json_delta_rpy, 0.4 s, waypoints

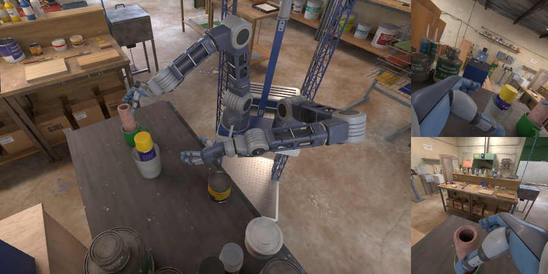R 501 -559 207, 52 -46 -72, -70 -71 -4, 81, tips 12 -8 104, 17 87 105, 3 87 105, -10 87 103. L 654 -241 207, -34 -90 -28, -94 35 -1, 81, tips 13 11 103, 17 -86 105, 3 -90 105, -10 -90 103. Camera 1144 -75 803, -67 -16 -73, -24 97 0

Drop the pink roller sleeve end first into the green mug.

{"right": {"position": {"x": -31.2, "y": 48.0, "z": 54.2}, "rotation": {"roll": 2.2, "pitch": 2.6, "yaw": 0.0}, "thumb": {"thumb_x": 0.0, "thumb_y": 0.2, "thumb_z": 0.2}, "index": {"index_x": -0.1, "index_y": -0.4, "index_z": -0.2}, "middle": {"middle_x": 0.1, "middle_y": 0.2, "middle_z": -0.3}, "ring": {"ring_x": 0.1, "ring_y": 0.5, "ring_z": -0.1}}, "left": {"position": {"x": -0.2, "y": 0.3, "z": 0.2}, "thumb": {"thumb_x": 0.1, "thumb_y": -0.2, "thumb_z": 0.2}, "index": {"index_x": 0.2, "index_y": -3.8, "index_z": -1.5}, "middle": {"middle_x": 0.1, "middle_y": 0.4, "middle_z": 0.0}, "ring": {"ring_x": -0.4, "ring_y": -0.2, "ring_z": -0.2}}}
